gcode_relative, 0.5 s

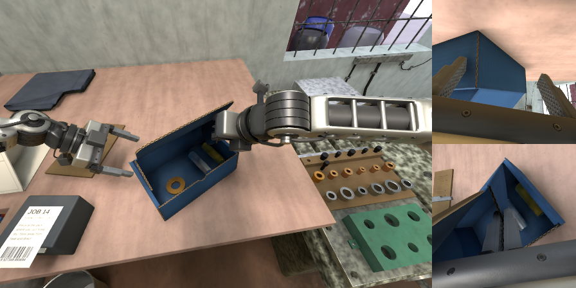R 431 -4 145, 49 49 -72, 23 -87 -44, 3. L 429 239 69, 18 -72 -67, 98 7 18, 101. Base. Head 0 49. Camera 118 0 470, 66 0 -75, 0 -100 0

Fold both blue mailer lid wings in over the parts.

T1 G91 G1 X-13.4 Y-3.5 Z0.8 A0.2 B0.1 C-16.2 S0.2
T2 G91 G1 X46.5 Y-0.3 Z0.0 A0.0 B0.0 C0.0 S100.8
